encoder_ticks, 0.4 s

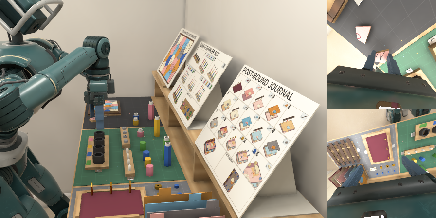R joints 110 81 -83 127 -71 109 -131, 311 -332 290, 1 0 -100, 0 100 0, 110. L joints 95 94 -119 132 -107 72 75, 275 368 49, -1 0 -100, 57 -82 0, 32. Torso joints 390. Base. Camera 325 -1344 652, 16 94 -31, 99 -16 2
3305,2971,1105,3494,1242,3291,562,110,3127,3113,689,3544,835,2869,2906,32,390,0,0,2048

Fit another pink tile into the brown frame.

3305,2971,1105,3494,1242,3291,563,110,3124,3152,708,3512,853,2875,2772,26,390,0,0,2048
